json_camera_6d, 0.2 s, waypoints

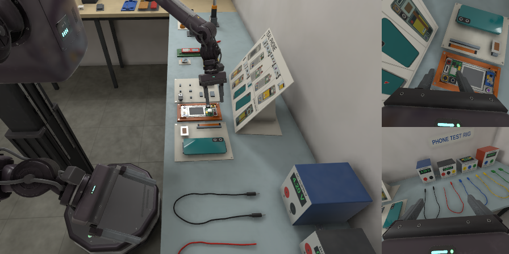R -102 173 468, 88 39 27, -15 77 -62, 110. L 105 -116 982, 13 95 30, -97 19 -18, 54. Base. Camera 681, 0 -69 -73
{"right": {"position": [-0.102, 0.173, 0.468], "rotation": [0.445, -0.511, -0.735, -0.149, 0.767, -0.624], "gripper": 0.110}, "left": {"position": [0.105, -0.116, 0.982], "rotation": [0.227, 0.262, -0.938, -0.965, 0.187, -0.181], "gripper": 0.054}, "base": [0.000, 0.000, 0.000]}

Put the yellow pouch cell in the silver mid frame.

{"right": {"position": [-0.102, 0.173, 0.468], "rotation": [0.445, -0.512, -0.735, -0.150, 0.767, -0.624], "gripper": 0.110}, "left": {"position": [0.101, -0.150, 1.009], "rotation": [0.470, 0.186, -0.863, -0.842, 0.389, -0.374], "gripper": 0.065}, "base": [0.000, 0.000, 0.000]}
